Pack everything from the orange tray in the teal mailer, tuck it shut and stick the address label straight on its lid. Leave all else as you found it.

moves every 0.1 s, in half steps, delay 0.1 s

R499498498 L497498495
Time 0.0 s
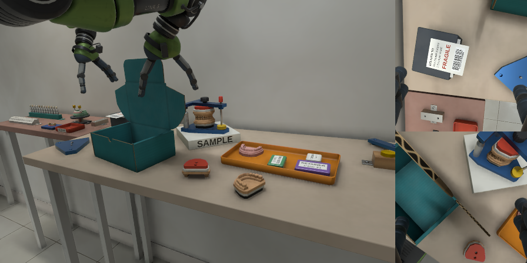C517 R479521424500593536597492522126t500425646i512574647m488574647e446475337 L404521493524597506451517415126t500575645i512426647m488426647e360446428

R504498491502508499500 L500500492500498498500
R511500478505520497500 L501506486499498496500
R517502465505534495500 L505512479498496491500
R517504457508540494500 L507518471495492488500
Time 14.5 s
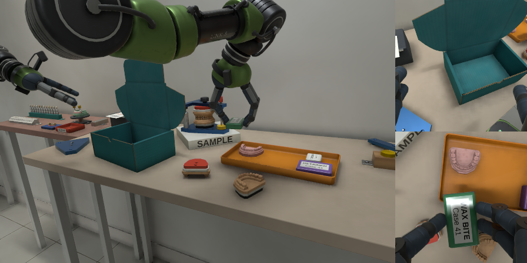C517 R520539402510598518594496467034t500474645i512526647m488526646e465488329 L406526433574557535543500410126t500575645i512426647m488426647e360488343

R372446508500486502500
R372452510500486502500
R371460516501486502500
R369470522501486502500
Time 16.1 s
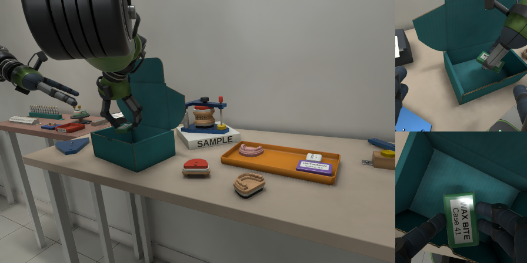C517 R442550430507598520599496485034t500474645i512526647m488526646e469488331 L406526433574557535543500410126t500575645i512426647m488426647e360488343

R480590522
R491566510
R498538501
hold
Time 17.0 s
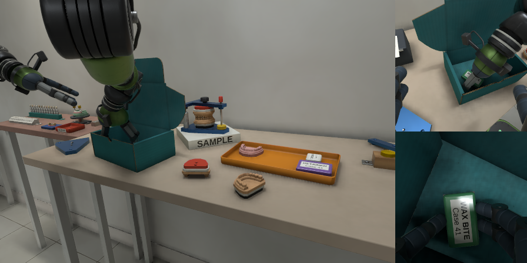C517 R437568436507597521599497484034t500474645i512526647m488526646e467487340 L406526433574557535543500410126t500575645i512426647m488426647e360488343

Rt500499500i500502500m500502500
Rt500498500i500503500m500503500
Rt500497499i500504500m500504500
Rt500495500i500505500m500505500
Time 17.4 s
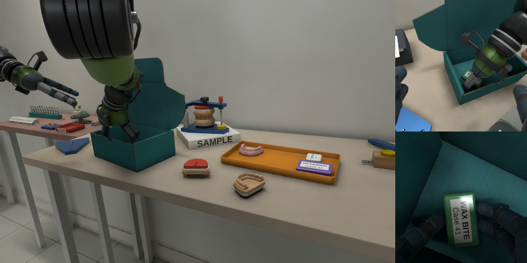C517 R437568436507597521599497484038t500472646i512528647m488528646e467487340 L406526433574557535543500410126t500575645i512426647m488426647e360488343

Rm500503500
Rt500497500m500502500
hold
Rt500499500
R500488498
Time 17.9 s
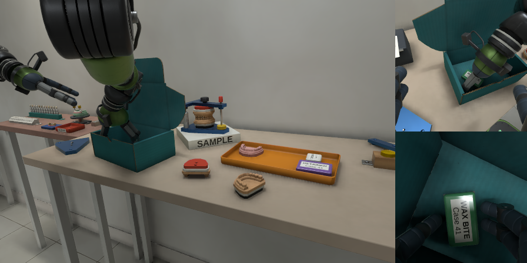C517 R437568436507597521599497484047t500467645i512532647m488532646e467487340 L406526433574557535543500410126t500575645i512426647m488426647e360488343

R502466499
R508436494
R516408483
R528392468500502498500
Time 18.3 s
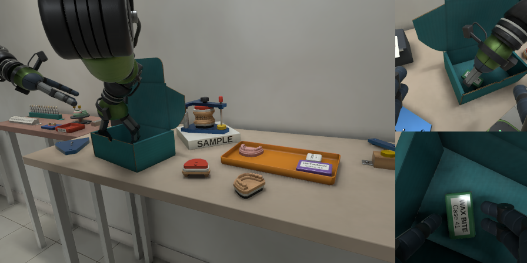C517 R438561435507597521599497484048t500467645i512532647m488532646e467488338 L406526433574557535543500410126t500575645i512426647m488426647e360488343

R544388455
R559392444
R571400437
R580410435500502498500
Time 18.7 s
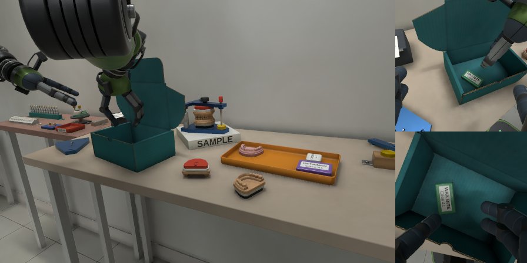C517 R446542428507597522599496484048t500467645i512532647m488532646e469488328 L406526433574557535543500410126t500575645i512426647m488426647e360488343

R588420435500504498500
R598430437500506498500
R607440440500506498500
R616454446500506498500
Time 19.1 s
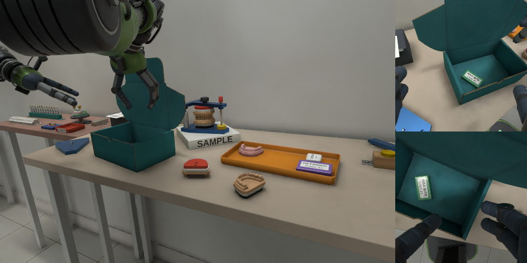C517 R461528417508597523598496481048t500467645i512532647m488532646e468487317 L406526433574557535543500410126t500575645i512426647m488426647e360488343

R623468452501508496500
R627482459501508496500
R630494464503510497500
R633506470502510499500
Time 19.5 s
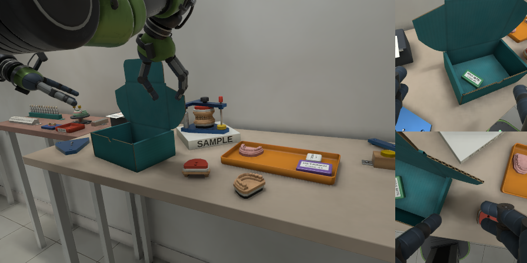C517 R482523409510597523597495477048t500467645i512532647m488532646e462486314 L406526433574557535543500410126t500575645i512426647m488426647e360488343

R634516475502510499500
R635524477502510499500
R634530481502510499500
R634536483502512499500
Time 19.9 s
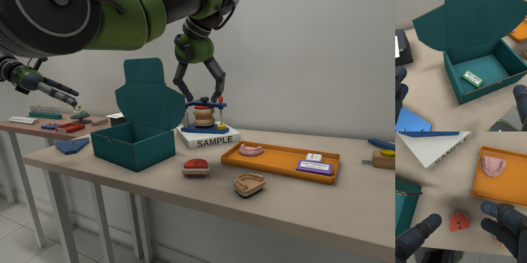C517 R505526405511596524596496472048t500467645i512532647m488532646e460487321 L406526433574557535543500410126t500575645i512426647m488426647e360488343

R633540485502512499500
R631544487503512497500
R628546488505512497500
R628548488504512499500
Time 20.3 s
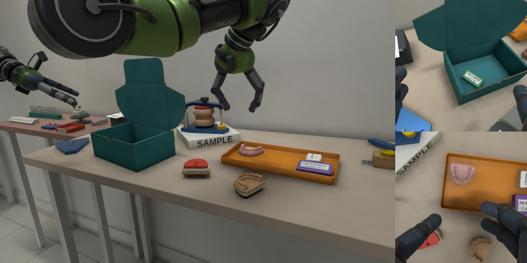C517 R528533403513596525594496465048t500467645i512532647m488532646e467488331 L406526433574557535543500410126t500575645i512426647m488426647e360488343

R626548489504510499500
R626550489502510499500
R624550489502510499500
R620552490504512499500
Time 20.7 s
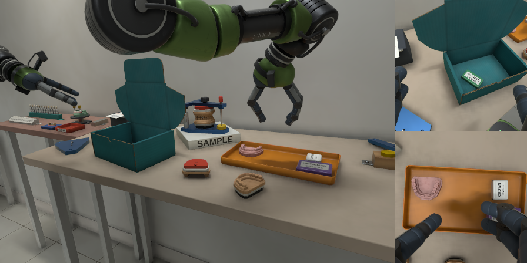C517 R550542402515595527591497459048t500467645i512532647m488532646e480487338 L406526433574557535543500410126t500575645i512426647m488426647e360488343

R610556490504510499500
R591556491502508499500
R563550493500506498500
R536538496500504500500
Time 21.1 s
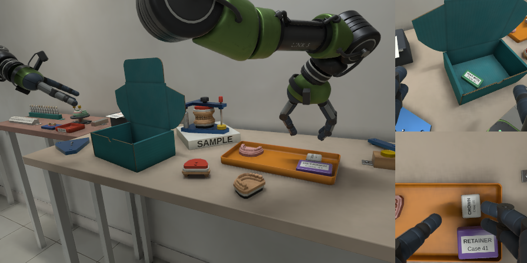C517 R568552401516595528589499454048t500467645i512532647m488532646e495483344 L406526433574557535543500410126t500575645i512426647m488426647e360488343

R515520497
hold
hold
hold
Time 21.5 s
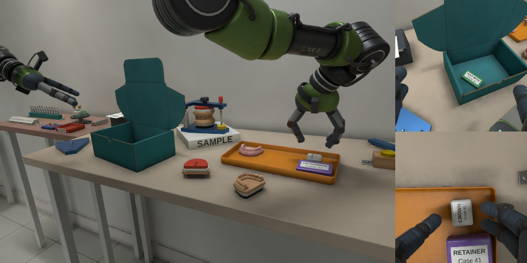C517 R572556401516595528588499453048t500467645i512532647m488532646e501481345 L406526433574557535543500410126t500575645i512426647m488426647e360488343

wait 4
R497498497
hold
hold
hold
R500516500t500499500i500501500m500501500
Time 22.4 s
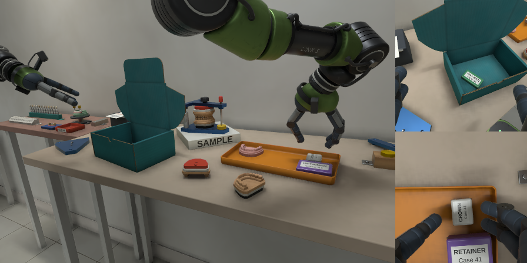C517 R572556400516595528588499453048t500467645i512532647m488532646e500481345 L406526433574557535543500410126t500575645i512426647m488426647e360488343

R501534502
R501544502
R500544500
R500540500500500498500
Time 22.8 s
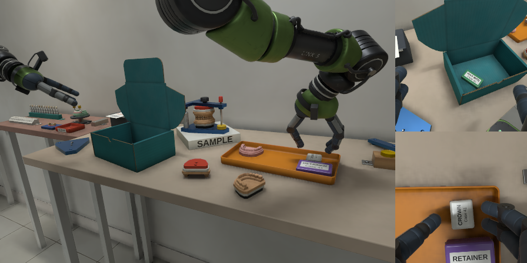C517 R572560401516595528588499453049t500466645i512533647m488532646e503480346 L406526433574557535543500410126t500575645i512426647m488426647e360488343

R499536498
R497524497
hold
hold
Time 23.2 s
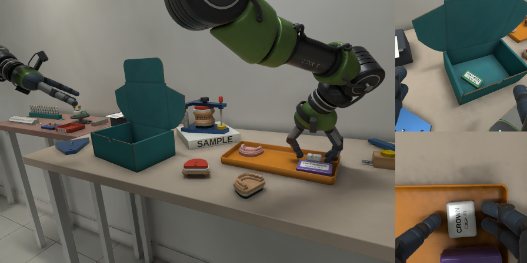C517 R572567401517595528588498453049t500466645i512533647m488532646e505479347 L406526433574557535543500410126t500575645i512426647m488426647e360488343

R498498500
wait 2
Rt500505500i500495500m500496500
hold
Rt500505500i500495500m500496500
